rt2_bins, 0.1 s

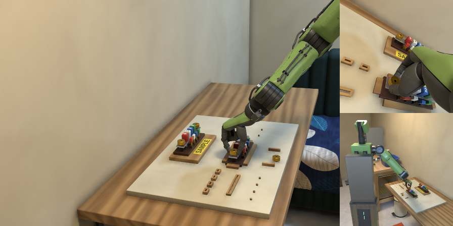R 276 -494 890, -1 -3 -100, 23 -97 2, 8, tips 15 30 125, 15 63 125, 7 44 63, -10 42 56. Base. Camera 1256 349 1491, -61 -71 -34, -75 66 -5

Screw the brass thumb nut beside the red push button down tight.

0 127 129 128 127 123 92 255 128 128 128 128 128 128 128 128 128 128 128 128 128 128 128
